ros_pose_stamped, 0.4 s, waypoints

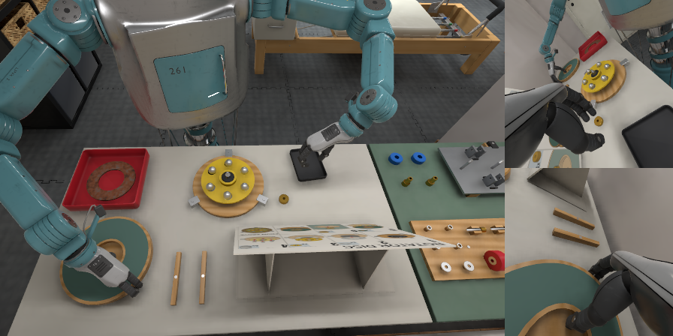R 538 -339 19, -9 -5 -99, 87 49 -10, 75, tips 15 2 125, 21 93 126, 4 91 125. L 467 239 142, 0 0 -100, 10 100 0, 33, tips 15 -23 124, 24 -71 125, 6 -71 126. Base. Camera 789 -115 736, -50 25 -83, 40 92 3
right_pose: {position: {x: 0.5377, y: -0.3388, z: 0.0194}, orientation: {x: -0.505, y: -0.861, z: 0.044, w: 0.027}}
right_gripper: {position: 0.0751}
right_thumb: {thumb_x: 0.0153, thumb_y: 0.0020, thumb_z: 0.1245}
right_index: {index_x: 0.0210, index_y: 0.0930, index_z: 0.1258}
right_middle: {middle_x: 0.0042, middle_y: 0.0911, middle_z: 0.1253}
left_pose: {position: {x: 0.4673, y: 0.2391, z: 0.1416}, orientation: {x: 0.049, y: 0.999, z: 0.002, w: 0.002}}
left_gripper: {position: 0.0332}
left_thumb: {thumb_x: 0.0153, thumb_y: -0.0228, thumb_z: 0.1240}
left_index: {index_x: 0.0243, index_y: -0.0710, index_z: 0.1255}
left_middle: {middle_x: 0.0060, middle_y: -0.0711, middle_z: 0.1256}
base: {forward: 0.0000, left: 0.0000, turn_left: 0.000}

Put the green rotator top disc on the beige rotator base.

right_pose: {position: {x: 0.5374, y: -0.3390, z: 0.0203}, orientation: {x: -0.505, y: -0.861, z: 0.044, w: 0.027}}
right_gripper: {position: 0.0493}
right_thumb: {thumb_x: 0.0205, thumb_y: 0.0663, thumb_z: 0.1029}
right_index: {index_x: 0.0200, index_y: 0.0489, index_z: 0.1177}
right_middle: {middle_x: 0.0042, middle_y: 0.0677, middle_z: 0.1212}
left_gripper: {position: 0.0333}
left_thumb: {thumb_x: 0.0154, thumb_y: -0.0221, thumb_z: 0.1240}
left_index: {index_x: 0.0243, index_y: -0.0715, index_z: 0.1255}
left_middle: {middle_x: 0.0060, middle_y: -0.0711, middle_z: 0.1255}
base: {forward: 0.0000, left: 0.0001, turn_left: 0.000}
